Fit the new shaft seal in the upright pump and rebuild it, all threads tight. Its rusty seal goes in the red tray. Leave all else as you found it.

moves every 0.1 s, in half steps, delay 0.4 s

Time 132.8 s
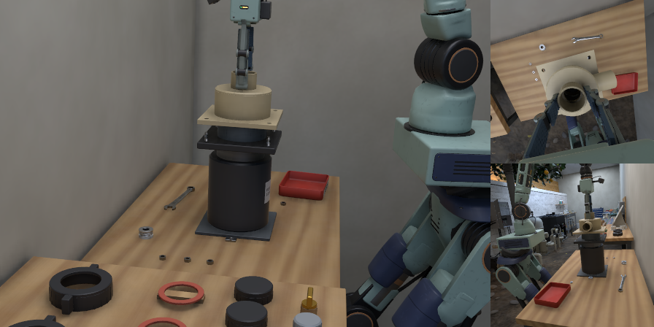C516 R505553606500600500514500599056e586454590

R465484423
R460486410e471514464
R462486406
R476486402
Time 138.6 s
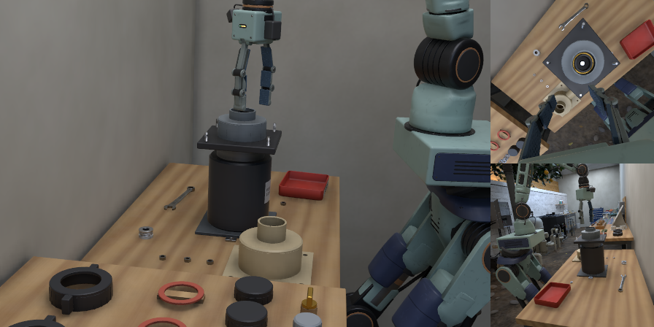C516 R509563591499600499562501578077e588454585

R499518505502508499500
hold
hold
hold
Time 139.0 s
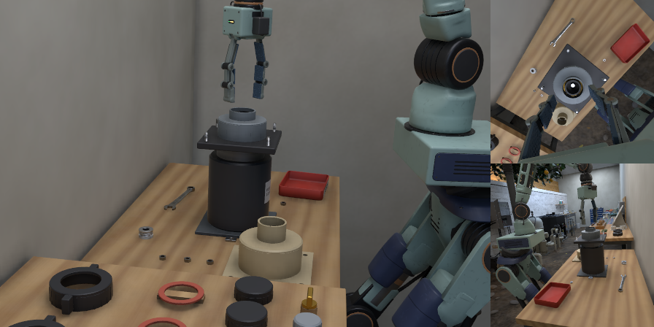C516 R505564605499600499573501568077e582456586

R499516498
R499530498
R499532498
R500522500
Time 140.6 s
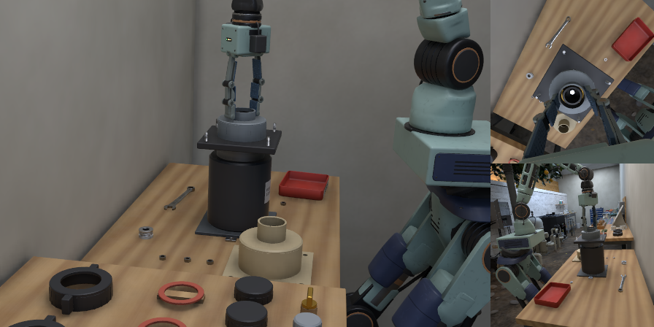C516 R504572606500600500576500565059e577458584

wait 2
R500490500
R500478500
R500472500
R500472500
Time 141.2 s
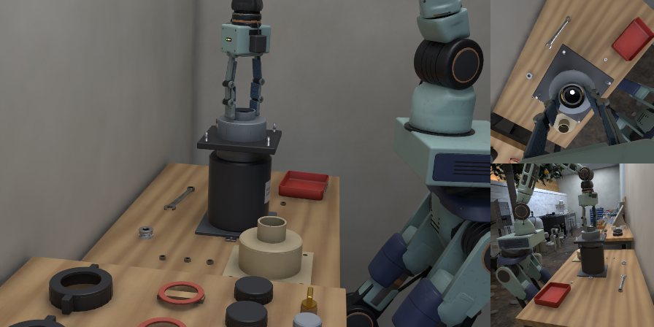C516 R504572606499600500576500565058e578458584

R500464500
R500450500
R501434497500504500500
R498424492500508500500
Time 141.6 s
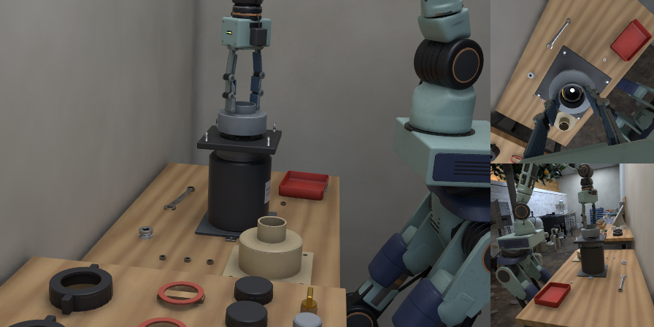C516 R504568606499600500576500565058e579457584

R494432483500512500500
R489448469500516500500
R484474454500518500500
R481496441500518500500
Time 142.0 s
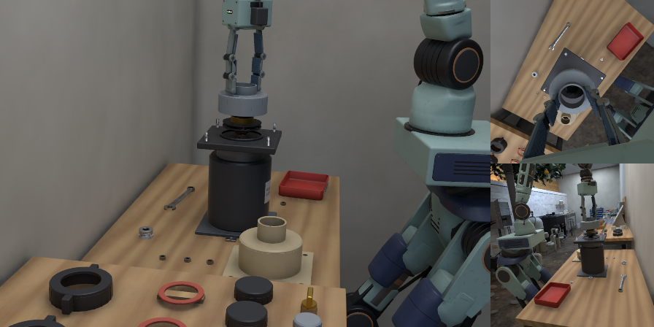C516 R504556605499600500577501564058e584455586

R476522428500518500500
R473542420500518500500
R474556418498518501500
R473562420498518501500
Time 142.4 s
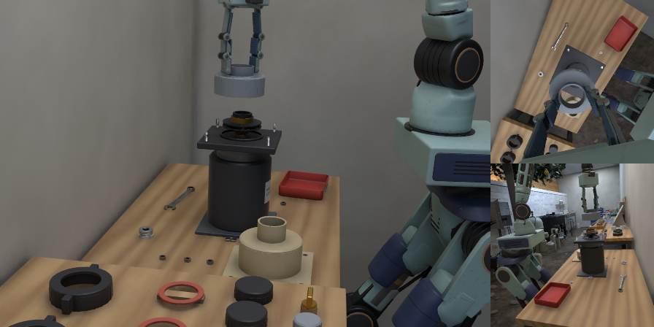C516 R502547597499600500584501554058e587455586

R474564422498518501500e462528448
R475566427498518501500
R477570427500520500500
R477572427500520500500
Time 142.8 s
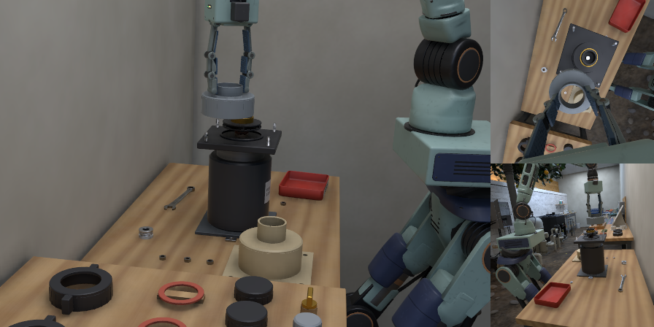C516 R496557580500600500591500542058e581458578

R475572427499518503500
R478572432499518503500
R478574432498518501500
R476574433498518501500
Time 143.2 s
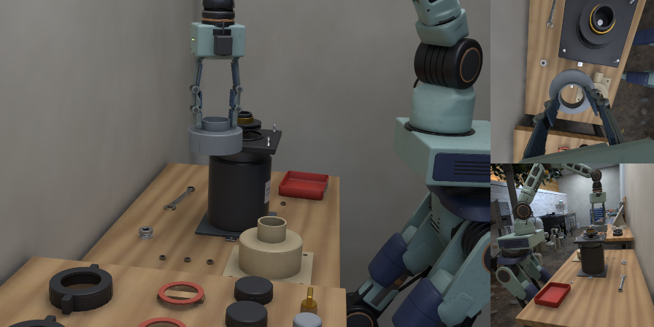C516 R490572564500600500596500528058e572465567

R477578435498520501500
R481580437499520503500
R480582440501518502500
R480582444499518503500
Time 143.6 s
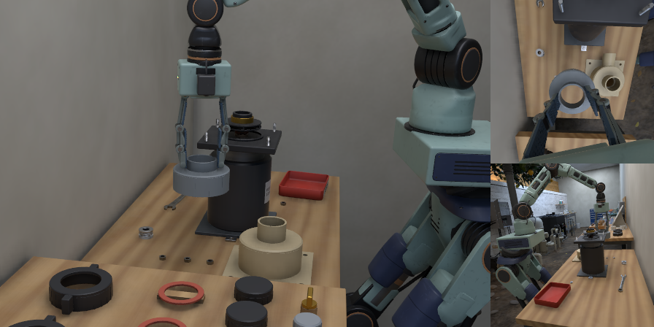C516 R485588549500600500599500515058e563475557

R484584454498518501500
R487580463498516501500
R493570476498512501500
R497550490498508501500
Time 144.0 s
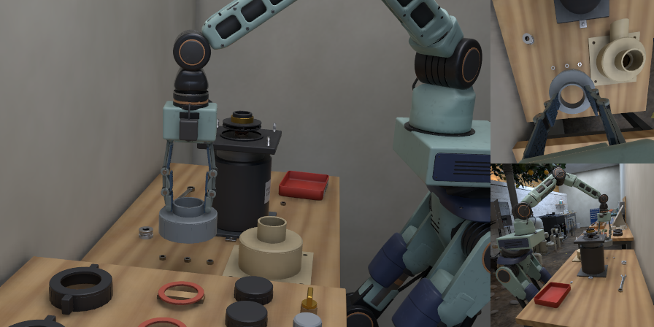C516 R480606535500600501600500500058e556489547

R498532497498506501500
R497522499
R500512500
R501504502
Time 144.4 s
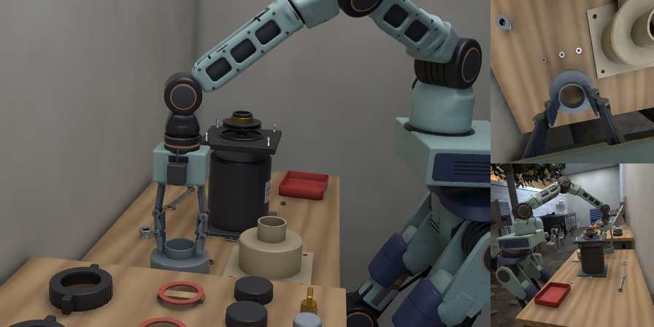C516 R478623528500600500599500489058e550502541

hold
hold
hold
R501502502503498501513
hold
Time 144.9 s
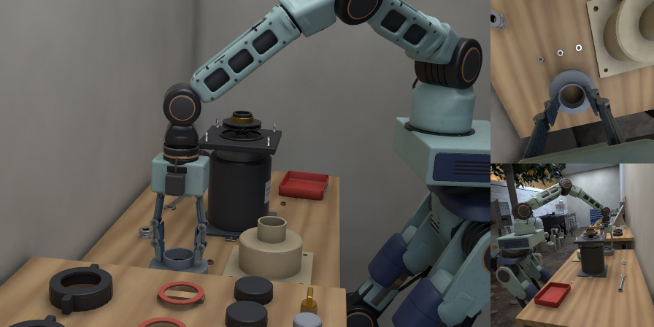C516 R477626528500600499599500487058e549506541

R503500501500500500500
hold
R500498500
R500490500
R500474500500500500532
R501454502500506500500
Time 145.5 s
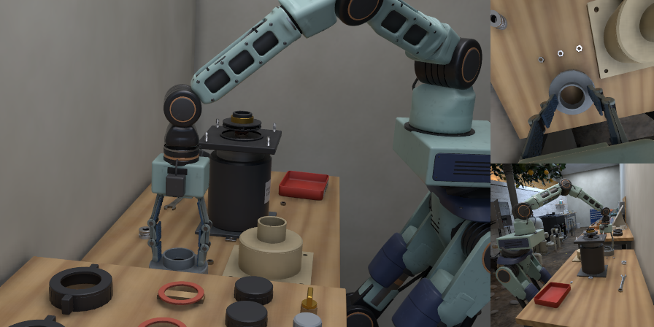C516 R478627528500600500599500487072e549506540

R501438506500514500500
R505422516500520500500
R509408527500526500500
R514406543500528500500
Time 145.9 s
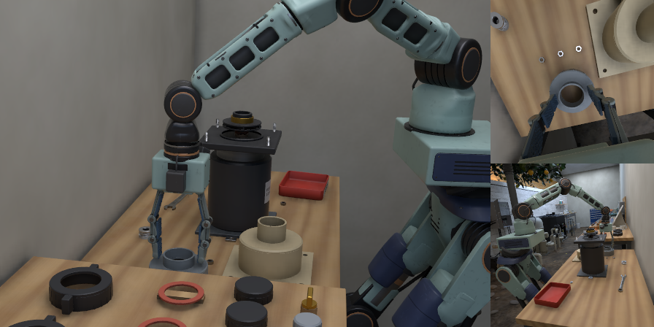C516 R478624528499600500599500487073e550504541

R519414554502528499500e536444518
R521422567501528497500e536446521
R525428573499530498500e534446529
R527436580500530500500
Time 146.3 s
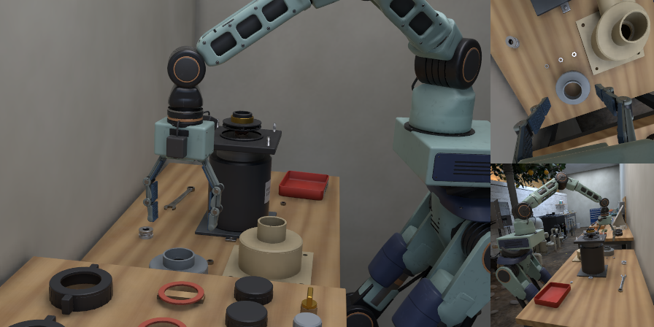C516 R479607532499600499596501473104e555493543

R527442584502528499500
R528448586502528499500
R528454588501528497500
R531456591501528497500
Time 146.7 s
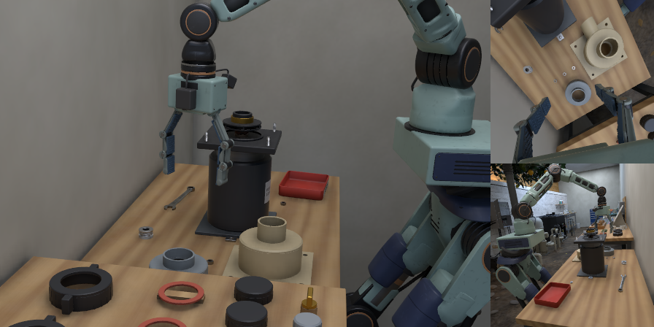C516 R484590545499600499588500453104e563481548

R531460594502528499500
R531462594502528499500
R532464595502530499500
R531470594502528499500
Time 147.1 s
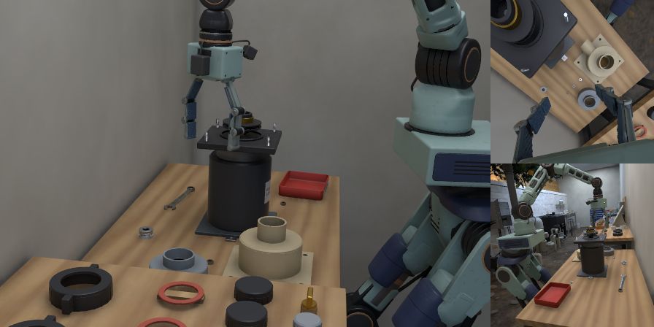C516 R490578564499600499575500434104e570470556

R532476595502528499500
R528492586499528498500
R524508572499528498500
R514518543502524499500
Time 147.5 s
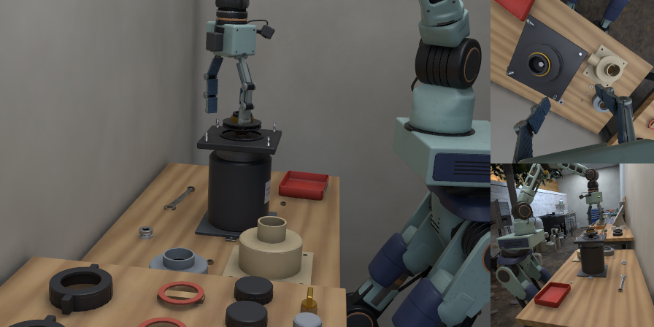C516 R497569585499600499559500420104e576463565

R505520520503518501500
R500514504502510499500
R501506502
hold
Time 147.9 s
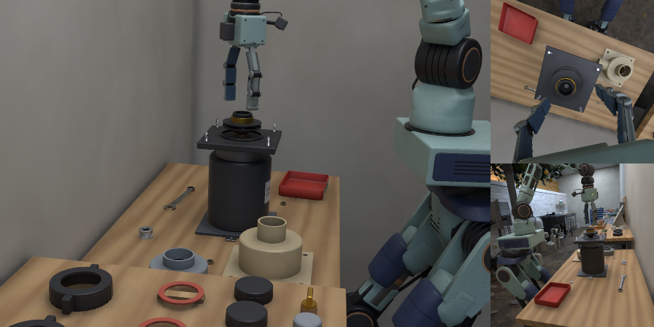C516 R504567603499600499541499409104e577461571

hold
R499518498
R499536498500498500500
R499536498
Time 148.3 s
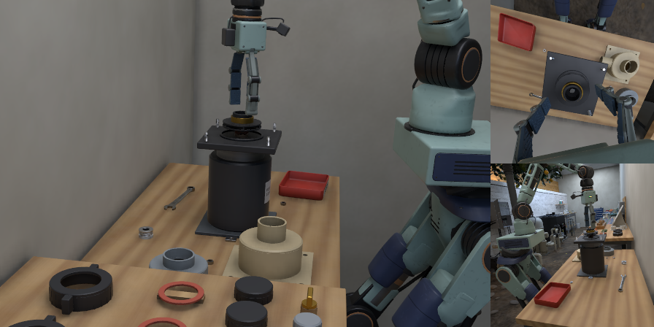C516 R504570606500600500533500405104e576462570

R500526500
R502522499
R500520500
R500510500
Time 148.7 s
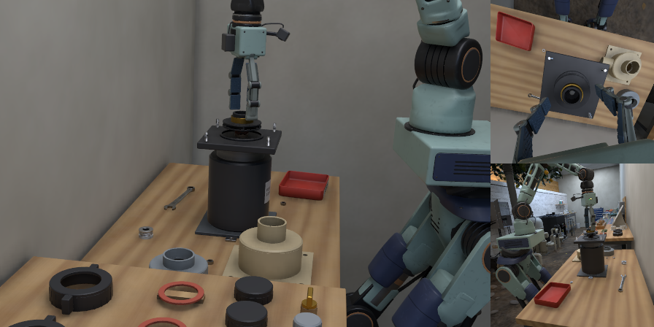C516 R504574605500600500533500406104e574463570

hold
R500500500
R500500500500500500460
R500500500500500500460
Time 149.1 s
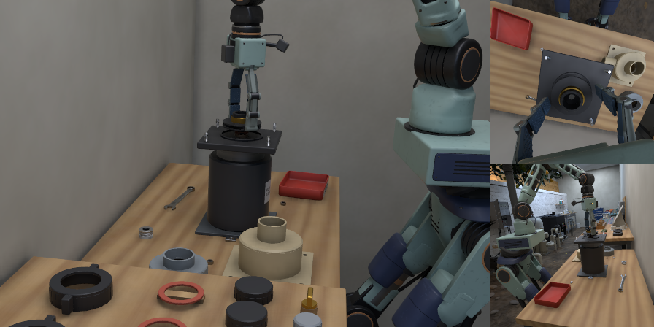C516 R505579605500600500534500406104e571465569

R500500500500500500460
R500500500500500500460
R502500499500500500490
R502500499500500500490
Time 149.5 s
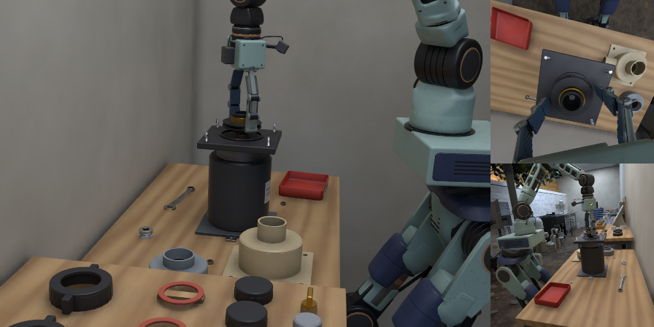C516 R505580605500600500534500406103e571465569

R502500499500492500490
R502500499500456500500
R501500497500418500500
R501500497500398500500
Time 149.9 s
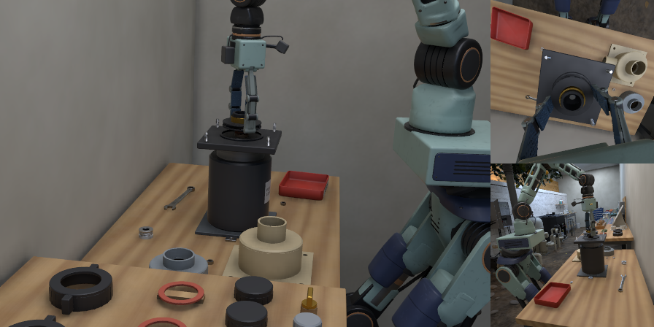C516 R504580606499600500533500406087e571464569

R501500497500394500500
R501500497500394500500
R501500497500394500500e504492523
R501500497500394500500
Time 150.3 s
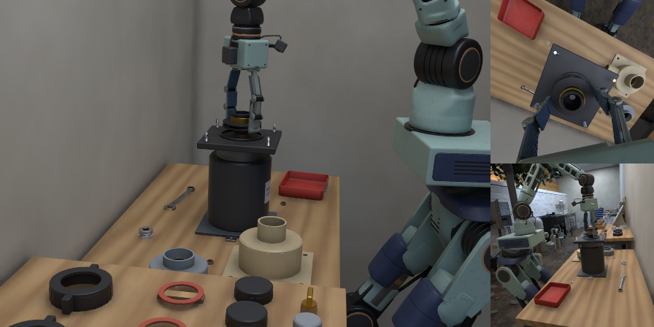C516 R504580606499600500560500420087e572463572

R501502497500394500500
R501502497500394500500
R501502497500396500500
R501502497500394500500
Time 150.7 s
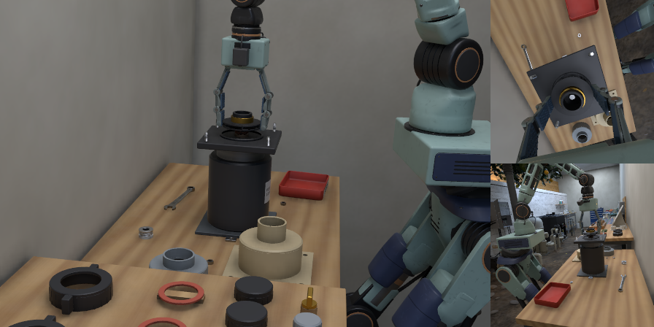C516 R504579606499600500599501486087e573461579

R501502497500396500500
R501502497500396500500
R501502497502394499500
R501502497502392499500
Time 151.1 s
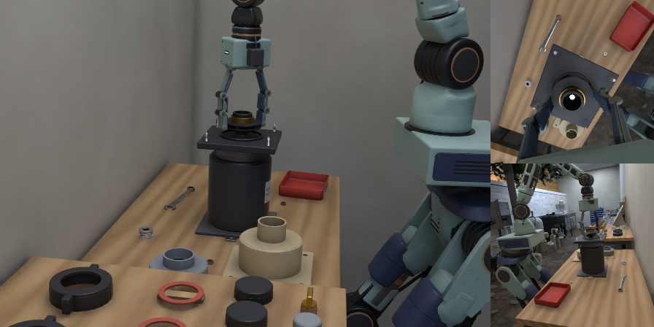C516 R504579606499600500580501561087e574459584

R501502497502394499500
R501502497502394499500
R501502497502394499500
R501502497502394499500
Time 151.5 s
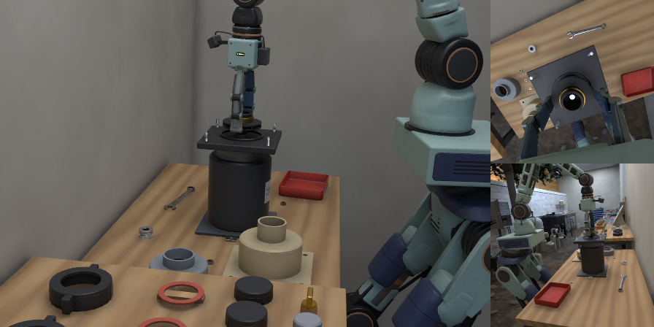C516 R504579606499600500515501599087e575459589

R501502497503396501500
R501502497501396502500e504498507
R502502499501394502500
R501502497501394502500
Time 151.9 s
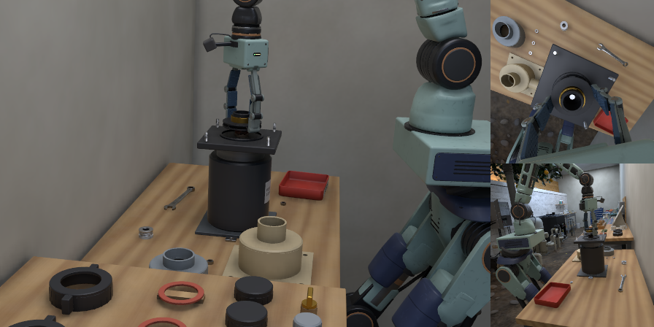C516 R504579606499600499440500580087e575458593

R501502497500396500500
R501502497500394500500
R501502497500400500510
R501502497500438500500
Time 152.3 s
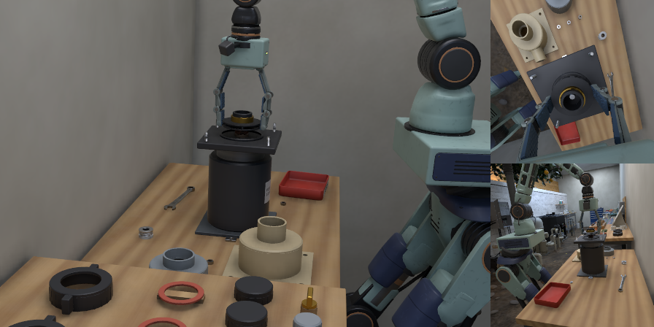C516 R504579606500600500401500514087e575458595

R501502497500478500500
hold
hold
hold
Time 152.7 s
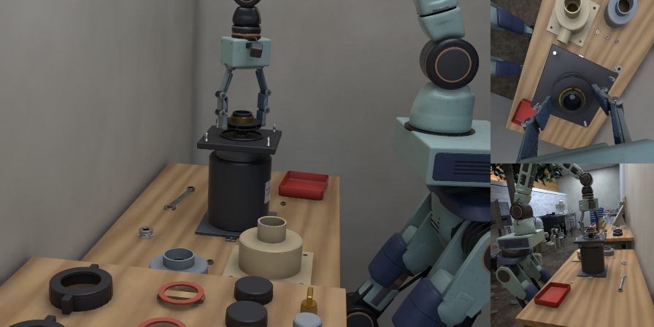C516 R504579606499600500419500442087e576458599

R498500501498546501500
R499500503498590501500
R501500502500604500500
R502500499500606500500
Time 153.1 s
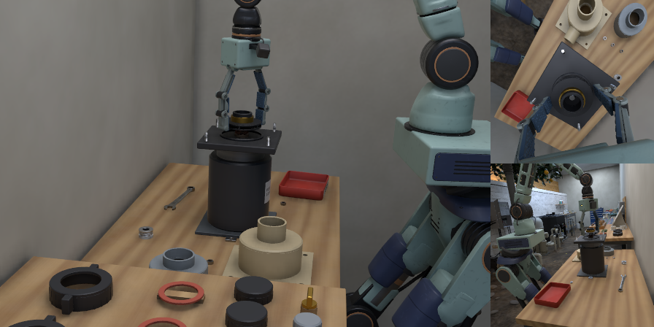C516 R505579605499600500425500434097e576458599

R500500500500606500500
R500500500500608500500
R500500500500606500500
R500500500500604500500
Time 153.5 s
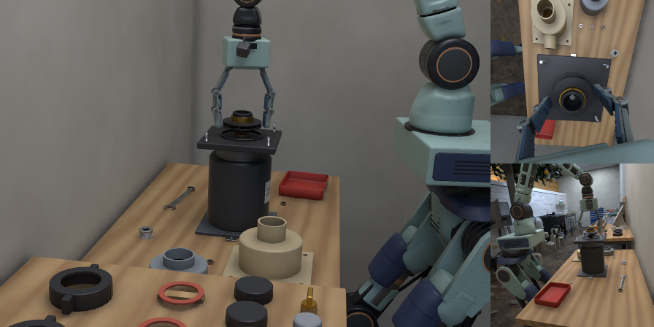C516 R505579606499600500401499490097e576458597

R500500500500606500500e497502479
R500500500498606501500
R500500500498606501500
R500500500500606500500
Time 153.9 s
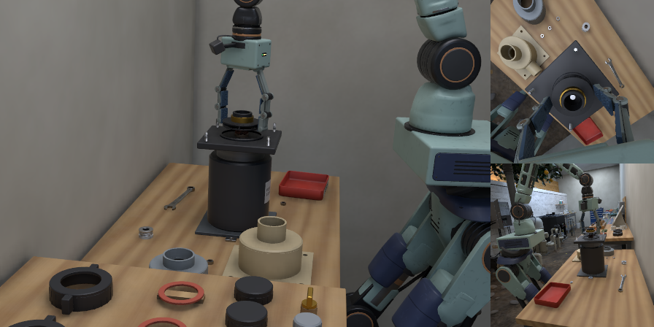C516 R505579605499600500424499565097e576458594

R500500500499606498500
R500500500500606500500
R498500501500608500500
R500500500500606500500
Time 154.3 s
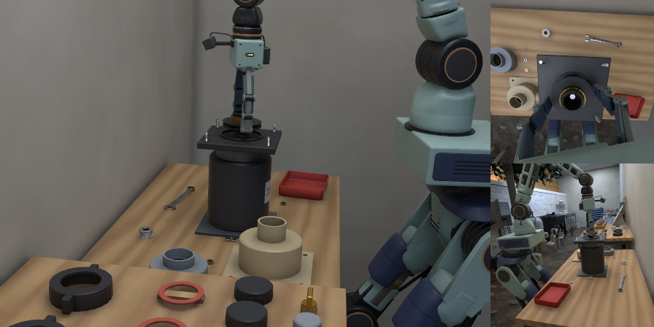C516 R505579606499600500493500600097e575458590

R500500500500606500500e498506473
R500500500500606500500
R499500498500604500500
R500500500500608500500
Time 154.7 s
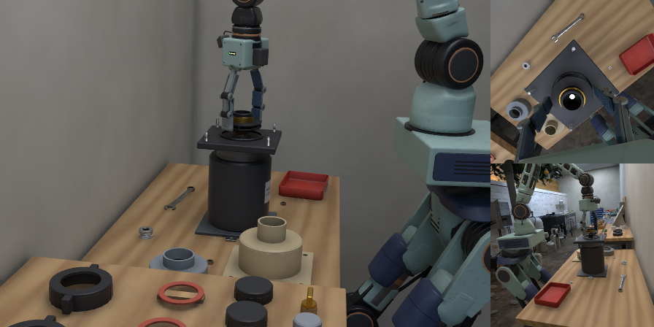C516 R504579606500600500567500575097e574459586

R500500500500606500500
R500500500501606502500
R500500500501608502500
R500500500500606500500e493512462
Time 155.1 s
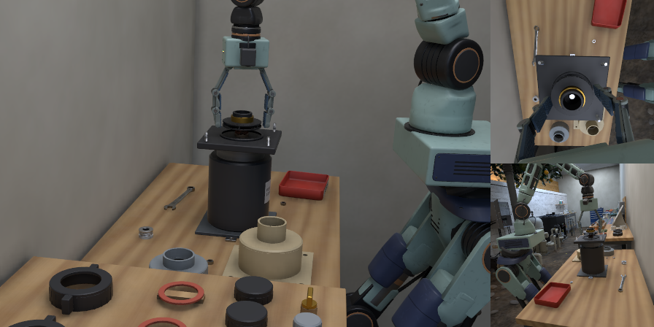C516 R504579605500600500600500505097e573461581

R500500500498604501500
R500500500500602500500
R501500502500604500500
R500500500500598500500
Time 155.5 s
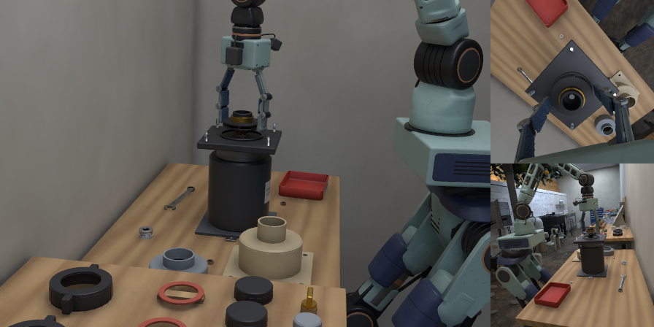C516 R505579605499600500572501431097e573462575

R500500500500560500500
R500500500500522500500
hold
hold
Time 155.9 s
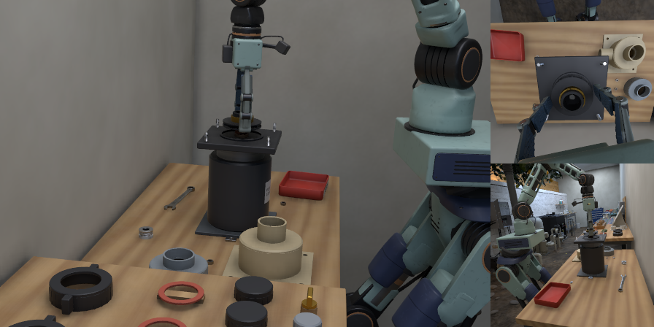C516 R504579606499600500502500400097e571466567

R500500500500498500460
R500500500500500500460
R500500500500500500460
R499500498500500500460
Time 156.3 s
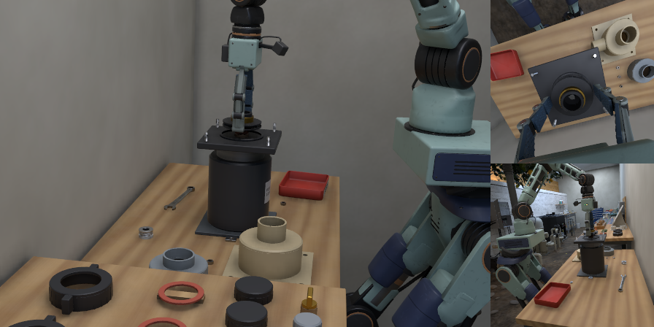C516 R505579606499600500484500401097e570467564

R499500498500500500490
R499500498500500500490
R500500500500476500490
R500500500500434500500
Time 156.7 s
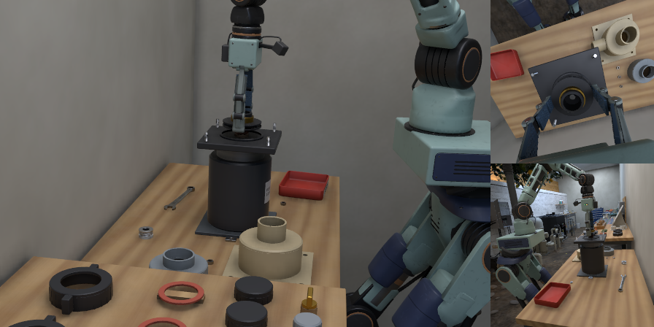C516 R505579606499600500484500401086e570467564

R500500500500404500500
R499502498500392500500
R499502498500394500500
R499502498500394500500
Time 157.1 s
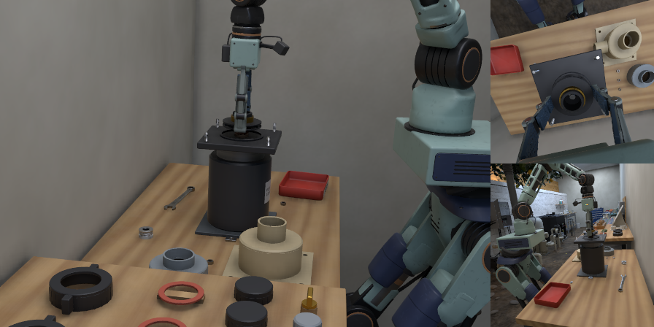C516 R505579606499600500497500400086e570467565

R501502497500396500500
R501502497500394500500
R501502497500392500500
R501502497500392500500e505494520
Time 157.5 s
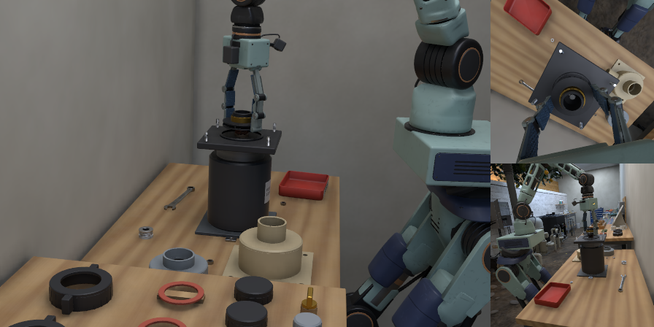C516 R504579606499600500569500428086e572463573

R501502497500396500500
R501502497500394500500
R501502497500394500500
R501502497500396500500
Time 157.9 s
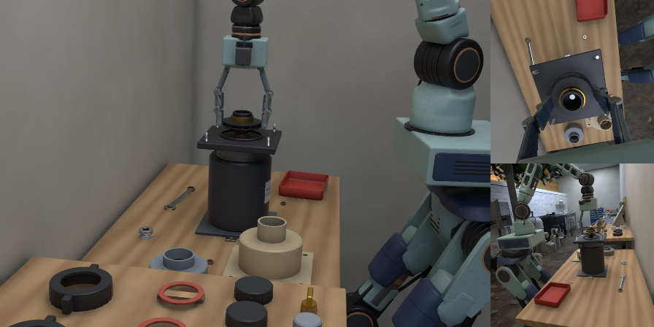C516 R504579606499600500600501499086e573461580

R501502497500392500500
R501502497500396500500
R501502497500396500500
R502502499502394499500
